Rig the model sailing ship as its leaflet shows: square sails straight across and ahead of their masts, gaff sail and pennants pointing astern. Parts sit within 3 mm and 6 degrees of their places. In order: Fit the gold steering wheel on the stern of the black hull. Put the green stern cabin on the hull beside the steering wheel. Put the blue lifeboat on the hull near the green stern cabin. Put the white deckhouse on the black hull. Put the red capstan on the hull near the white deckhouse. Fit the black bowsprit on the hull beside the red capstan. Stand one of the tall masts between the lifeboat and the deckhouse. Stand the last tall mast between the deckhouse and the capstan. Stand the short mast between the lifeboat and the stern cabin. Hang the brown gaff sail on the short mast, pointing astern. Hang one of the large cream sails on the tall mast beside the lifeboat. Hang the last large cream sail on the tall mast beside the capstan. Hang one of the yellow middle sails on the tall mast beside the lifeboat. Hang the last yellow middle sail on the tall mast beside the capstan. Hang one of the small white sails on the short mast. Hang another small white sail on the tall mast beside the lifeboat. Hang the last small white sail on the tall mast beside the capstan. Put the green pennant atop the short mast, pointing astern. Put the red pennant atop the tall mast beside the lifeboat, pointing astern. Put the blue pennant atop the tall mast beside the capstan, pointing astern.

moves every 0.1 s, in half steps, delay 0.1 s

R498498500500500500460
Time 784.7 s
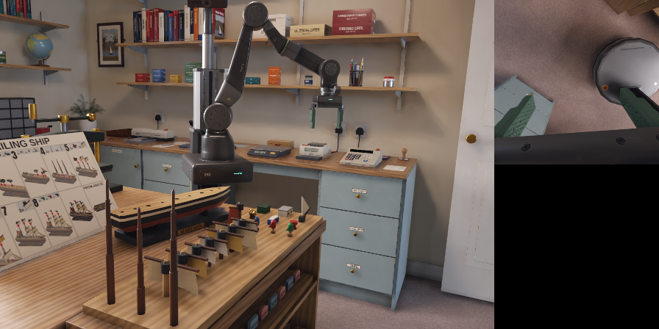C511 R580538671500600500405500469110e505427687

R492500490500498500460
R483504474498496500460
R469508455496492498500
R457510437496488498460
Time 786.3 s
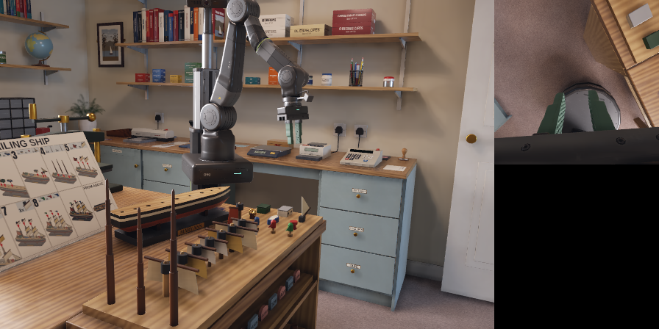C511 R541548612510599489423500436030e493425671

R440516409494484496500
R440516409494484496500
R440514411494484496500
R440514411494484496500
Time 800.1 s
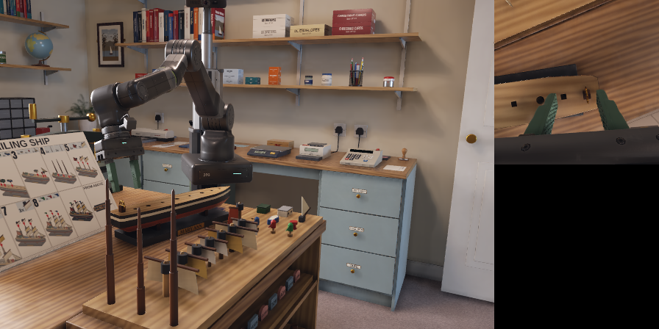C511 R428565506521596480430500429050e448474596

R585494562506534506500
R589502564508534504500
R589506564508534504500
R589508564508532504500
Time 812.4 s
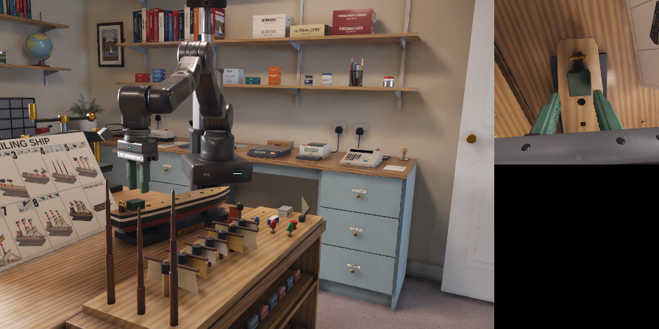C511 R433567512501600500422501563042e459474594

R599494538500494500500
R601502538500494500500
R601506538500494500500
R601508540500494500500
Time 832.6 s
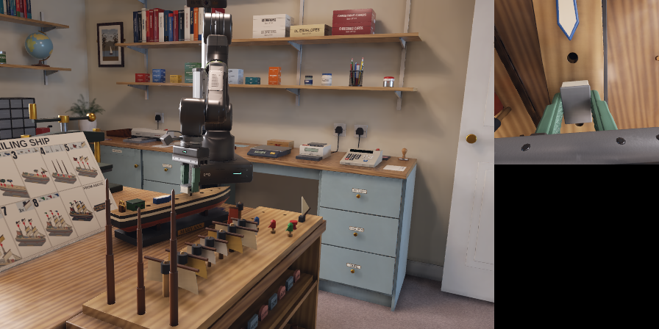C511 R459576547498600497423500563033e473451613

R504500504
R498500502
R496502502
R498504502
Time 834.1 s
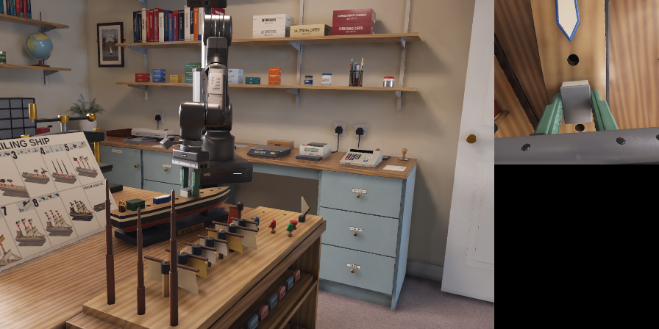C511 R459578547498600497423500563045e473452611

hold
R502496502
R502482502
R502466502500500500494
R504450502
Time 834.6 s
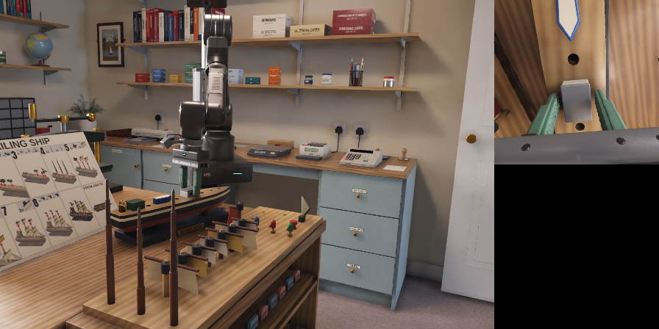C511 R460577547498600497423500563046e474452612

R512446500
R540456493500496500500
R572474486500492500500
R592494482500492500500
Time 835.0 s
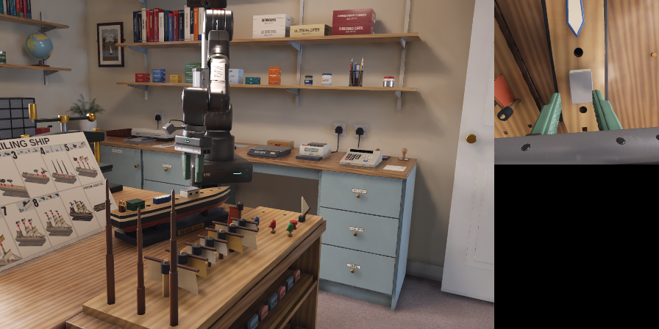C511 R463567547498600497422500563040e475447617

R599508478500492500500
R600518480502492498500
R602520480502492498500
R600520480500492498500
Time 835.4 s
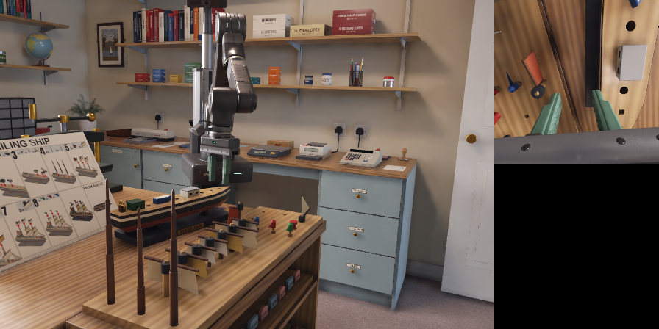C511 R484568542498600498418500558040e485451615

R600520478500492498500
R600520478500492498500
R600520478500492498500
R598520480502492498500
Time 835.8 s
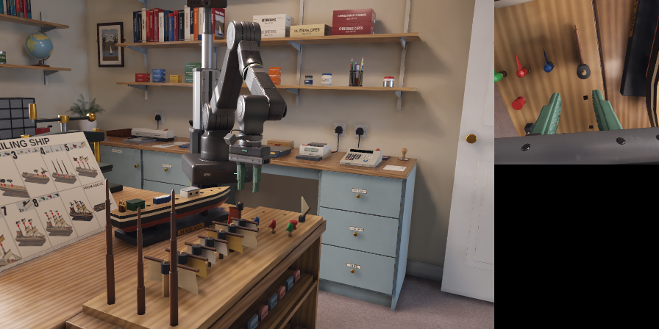C511 R506573537499600499415500553040e497458611

R594522480502492498500
R586526482500494500500
R574528486500494500500
R556532489500494498500
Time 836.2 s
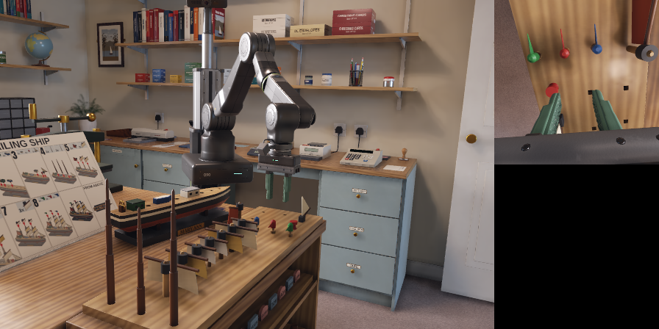C511 R526578532499600500412499548040e508467607

R538532493
R520528496500498498500
R510522500
R502512500500498500500
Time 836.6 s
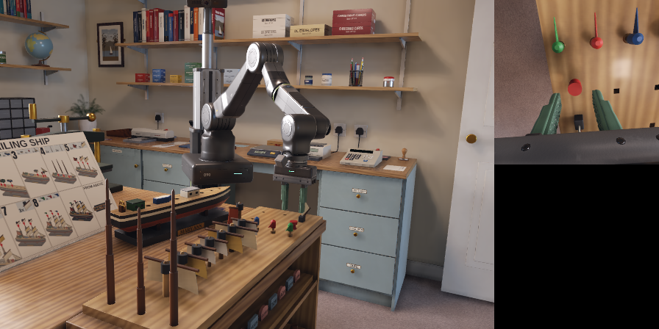C511 R535585530500600500411500545040e514475605

hold
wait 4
R498498502
hold
hold
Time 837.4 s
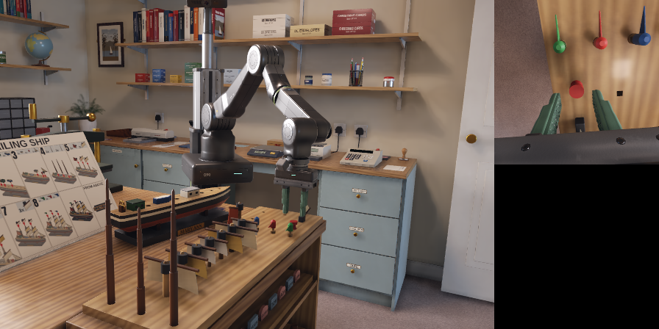C511 R535587530500600500411500545040e514476604

hold
R498516502
R498534502
R498540502
R498532500
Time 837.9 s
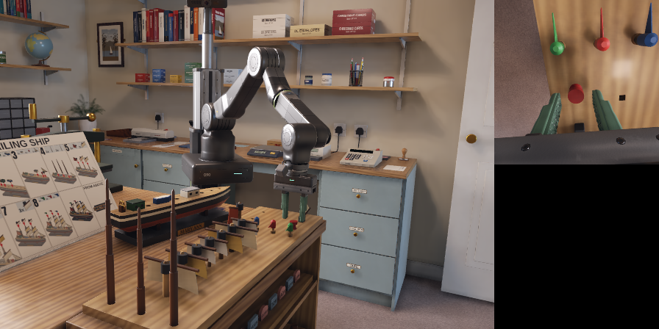C511 R535592530500600501411499545040e514478603

R498520500
R498510502
hold
hold
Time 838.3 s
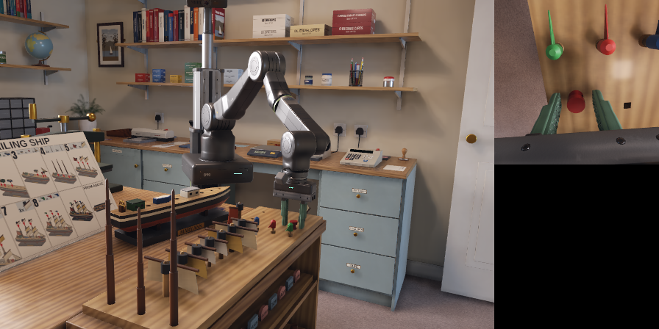C511 R535596530500600500411499545040e515481602

R500498502498500500473
hold
hold
hold
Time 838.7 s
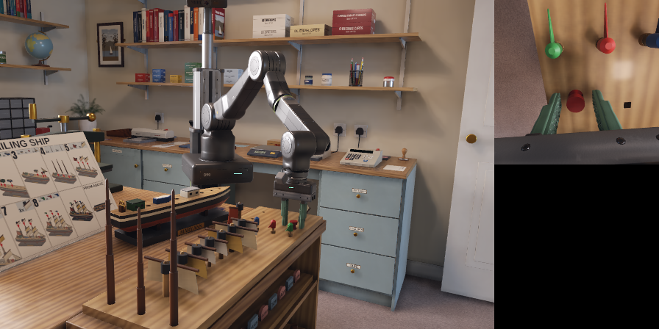C511 R535596530500600500411500545040e515481602

hold
hold
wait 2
R500488500
R500478500
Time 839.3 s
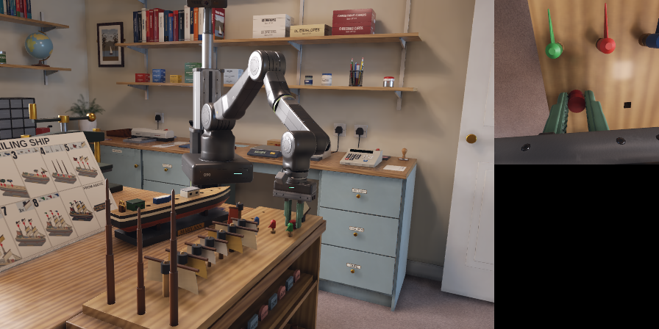C511 R535596530500600500411500545021e515481602

R498470502
R496468504
R488460508500502500500
R476452513500504500500
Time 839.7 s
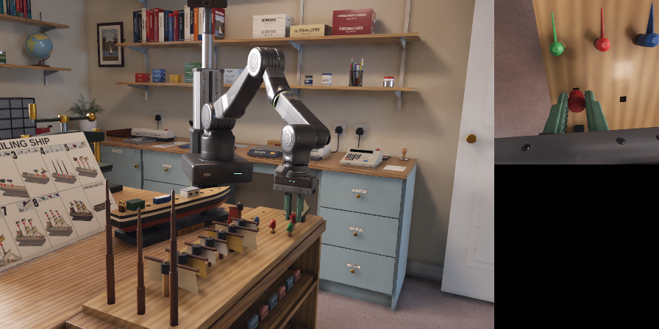C511 R535590530500600500411500545021e514478604

R455452527502506500500
R435456537502508500500
R419462546500508500500
R413466552500508500500
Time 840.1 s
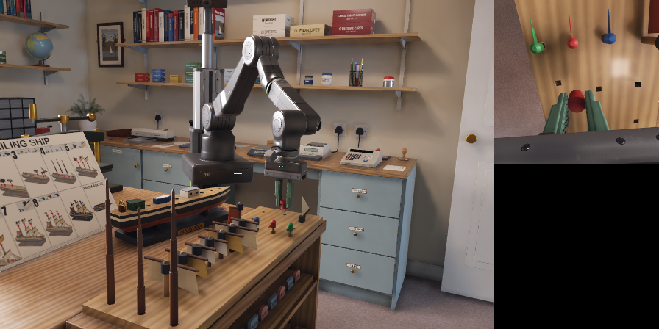C511 R526581535500600500413500548021e509467608

R409470554500508500500
R409472552500510500500
R409472552500510502500
R409472554502508502500
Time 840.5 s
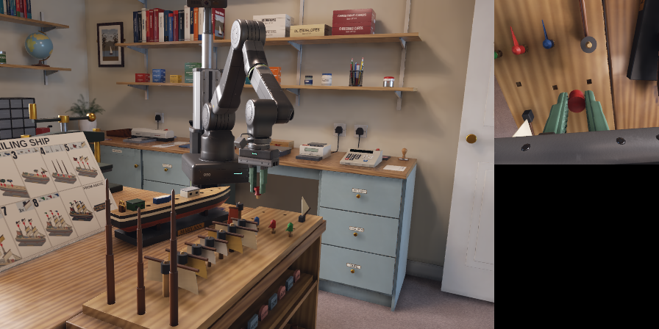C511 R507574546500600499416501554021e498454615

R409472554502508502500
R409474552500508500500
R417482548500508500500
R427490544500508502500
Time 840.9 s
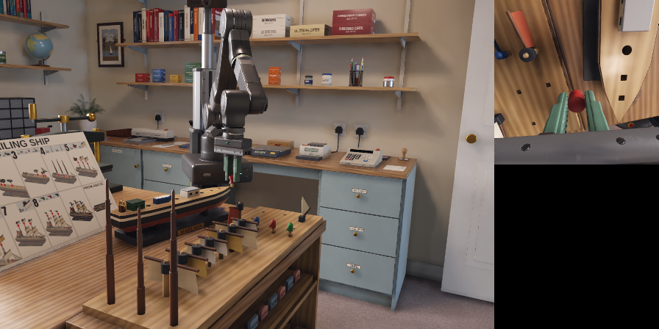C511 R488569557500600500419500559021e487444623

R443506535500506502500
R457520527500504502500
R476526515
R492522506500502500500
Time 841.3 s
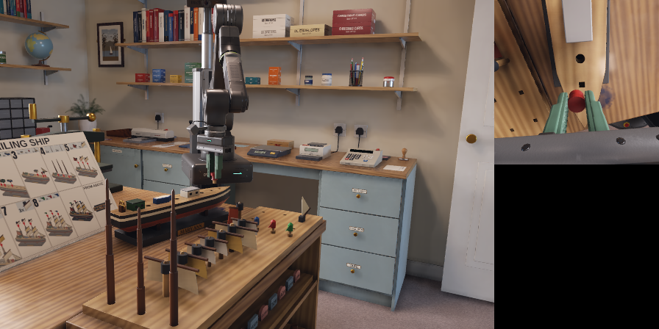C511 R475570565499600500422500563021e481441625

R498512502
hold
hold
hold
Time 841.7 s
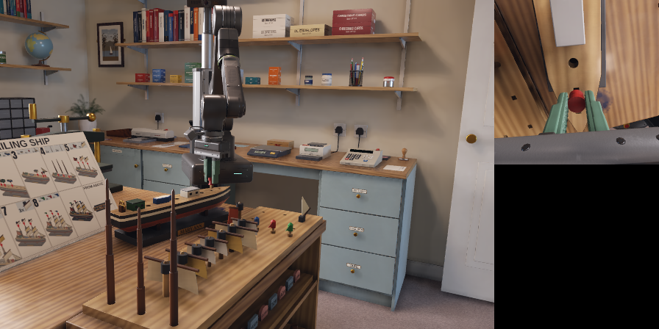C511 R474573565499600500423500563021e480442624

hold
hold
R502498502
hold
R502500502
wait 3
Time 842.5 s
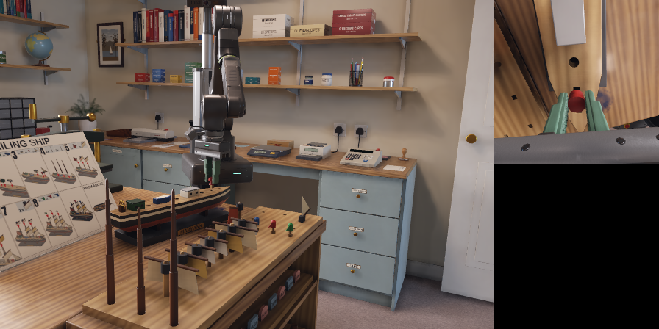C511 R474573565499600500423500563021e481443624

R500500502
R500504502
R500508502
R500510502
R500508504
R500504506
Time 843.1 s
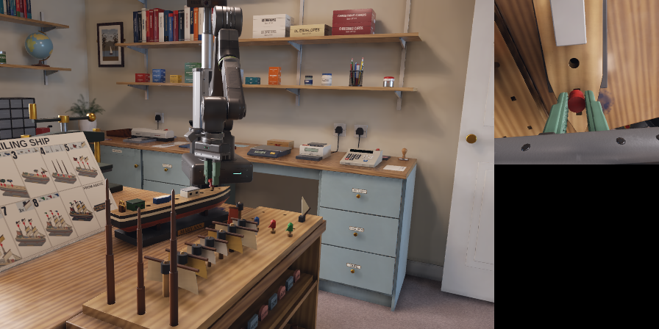C511 R474575565499600500423500563021e481443623

R500500504
R500502498
R502502496
R504502500
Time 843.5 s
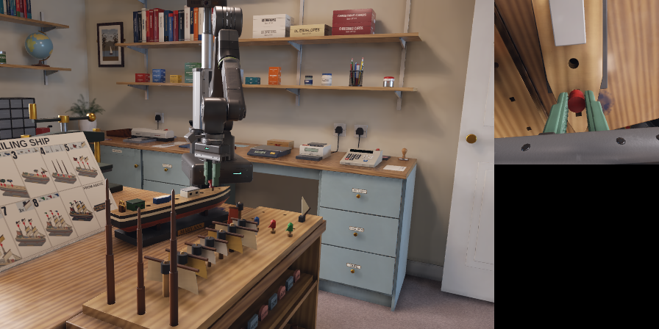C511 R474575565499600500423500563021e481444622

R504500502
R498500502
R496502502
R500506502
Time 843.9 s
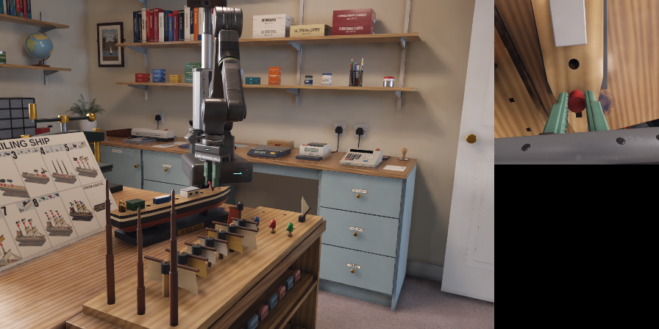C511 R474576565499600500423499563021e481444622

R502508502
R502510502
R500508502
hold
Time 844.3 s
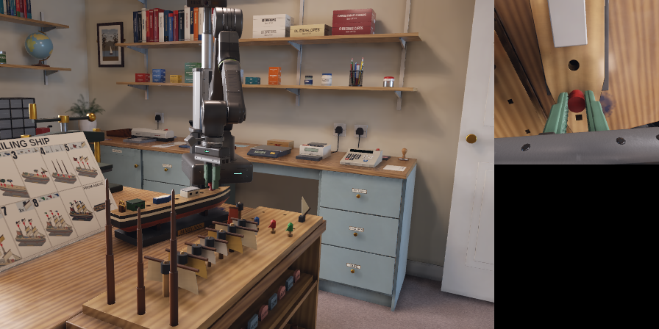C511 R474578565499600500423500563021e481445621

hold
R500500502
R500498502500500500515
hold
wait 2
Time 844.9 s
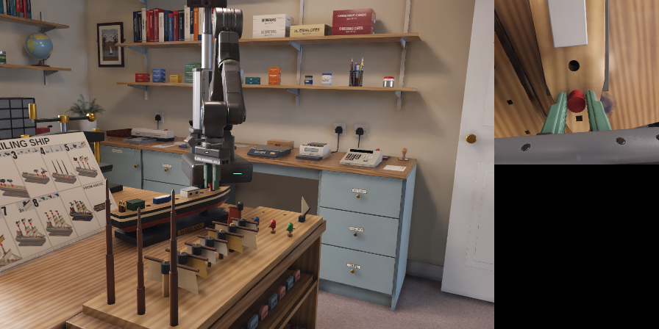C511 R474578565499600500423500563034e481445620

R500496502
R500482502
R500466502
R504450500
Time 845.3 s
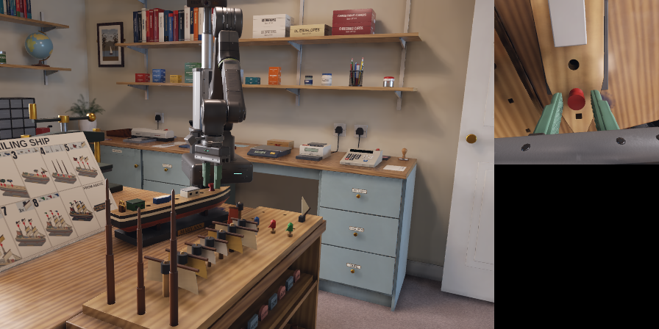C511 R474576565499600500423500563036e481444621

R514442498500498500500
R544450489500494500500
R574464482500492500500
R595484476500492500500
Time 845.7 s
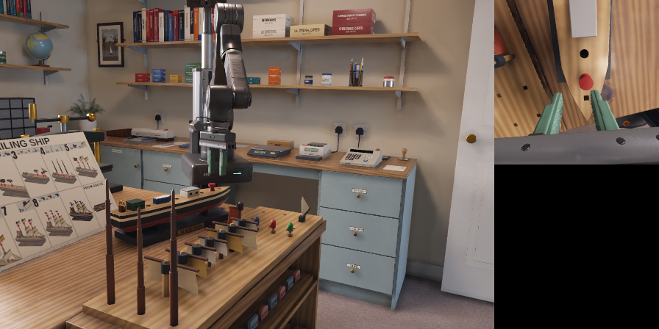C511 R480565563499600499421500561036e482440628

R601496474500492500500
R603504472500492500500
R605504472500490498500
R605504474500490498500
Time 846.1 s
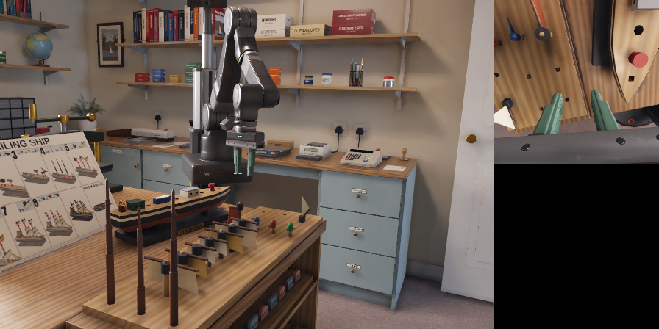C511 R502565557499600500417499556036e492443626

R603506474500492498500
R603506472500492498500
R603508472500490498500
R603514474500490498500
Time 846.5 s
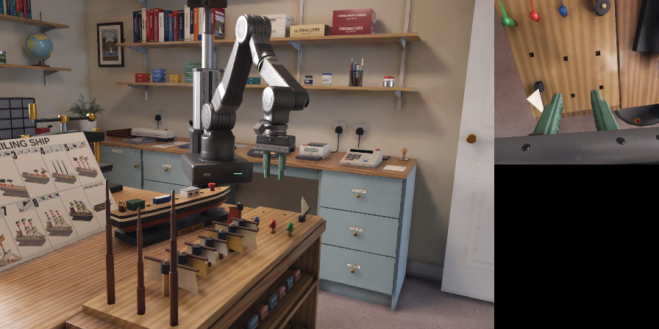C511 R527566550500600500413500550036e506452621

R595526476500492500500
R568546481500494500500
R540562489498494498500
R516564496
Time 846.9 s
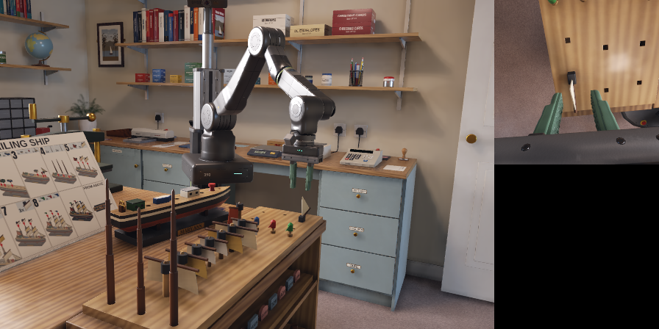C511 R542574546499600501411499546036e515460617

R502554500
R498540502
R498526502
R498512500500500500500
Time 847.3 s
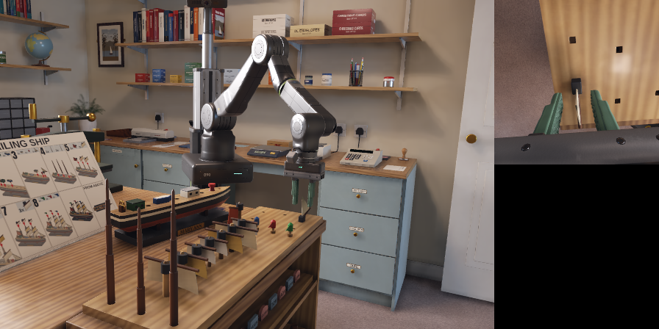C511 R543585546500600500410500545036e518467614

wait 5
R498498502
hold
hold
R498510502
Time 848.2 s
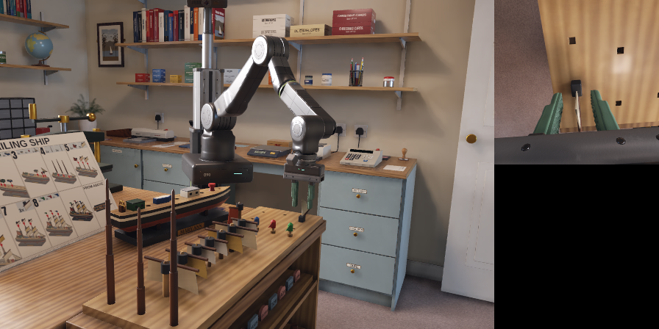C511 R543586546500600500410500545036e518468613

R498524502
R500532502
R500532500
R500528502
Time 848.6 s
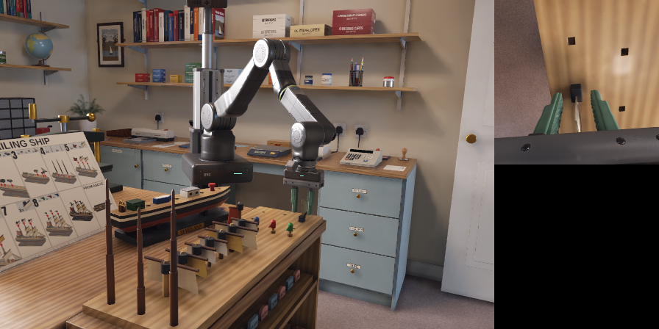C511 R543591546500600500410500545036e519470612

R498522502
R498514502
R498508500
hold
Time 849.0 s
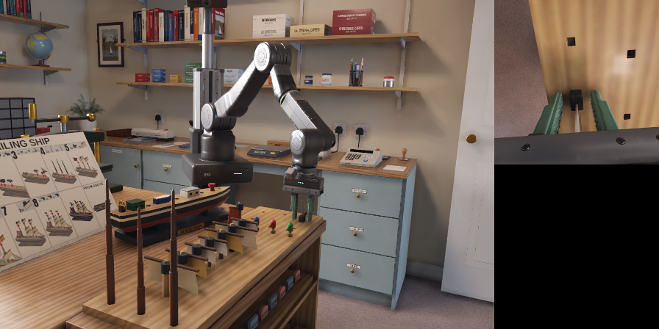C511 R543596546500600500410500545036e520473610

hold
R498498502500500500473
hold
hold
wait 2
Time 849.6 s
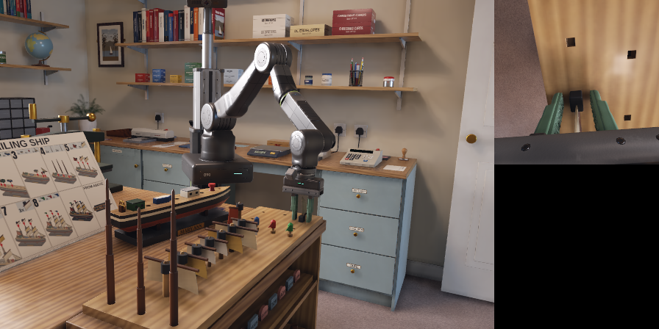C511 R543596546500600500410500545023e520474610

hold
hold
R500498502500500500494
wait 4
R498488502
R498478502
R498470502
